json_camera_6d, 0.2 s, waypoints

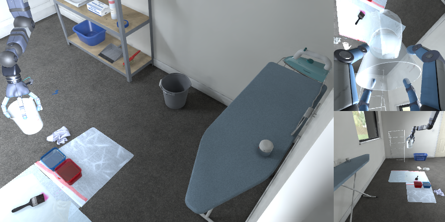R -674 2 1259, 3 90 44, 49 37 -79, 115, tips 0 -69 146, 62 -1 147, 1 63 146, -63 -1 146. Base. Camera 1994, -1 -65 -76
{"arm": {"position": [-0.674, 0.002, 1.259], "rotation": [0.869, -0.243, 0.431, 0.494, 0.369, -0.787], "gripper": 0.115, "thumb": [0.000, -0.069, 0.146], "index": [0.062, -0.001, 0.147], "middle": [0.001, 0.063, 0.146], "ring": [-0.063, -0.001, 0.146]}, "base": [0.000, 0.000, 0.000]}

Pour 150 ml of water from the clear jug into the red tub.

{"arm": {"position": [-0.673, 0.001, 1.258], "rotation": [0.871, -0.249, 0.423, 0.489, 0.370, -0.790], "gripper": 0.101, "thumb": [0.000, -0.027, 0.141], "index": [0.006, -0.006, 0.131], "middle": [-0.001, 0.008, 0.133], "ring": [-0.007, 0.001, 0.131]}, "base": [-0.002, -0.004, -0.003]}
